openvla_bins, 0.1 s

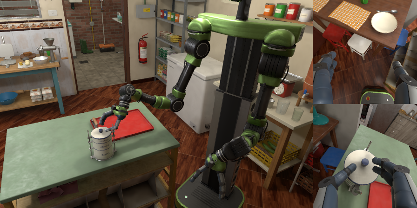R -289 124 1286, -73 68 -2, -62 -66 42, 37, tips 0 -29 146, 12 25 146, -12 25 146. L 224 371 1019, -35 94 0, -75 -28 60, 126, tips 0 75 145, 12 -74 147, -12 -74 147. Base. Camera 1814, 2 -88 -48

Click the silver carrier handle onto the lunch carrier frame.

127 121 132 116 134 127 70 128 128 128 128 128 128 128 128 128 128 128 128 128 128 128 255 128 128 128 128 128 128 128 128 128 128 128 128
